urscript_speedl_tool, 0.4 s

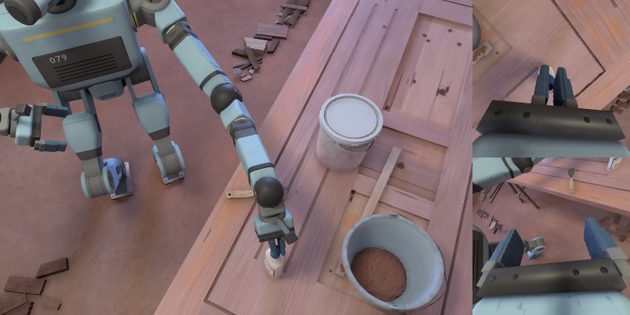R -489 820 623, 85 49 20, 16 12 -98, 94. L 76 1026 362, 14 81 -57, -97 0 -24, 11. Camera 2025, -3 84 54, 100 3 0

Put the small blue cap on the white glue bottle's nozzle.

speedl(in_tool([0.000, 0.000, 0.000, 0.00, 0.00, 0.00]), a=5) # right
rq_move(0) # right
speedl(in_tool([-0.012, 0.001, 0.018, 0.00, 0.00, 0.00]), a=5) # left
rq_move(255) # left
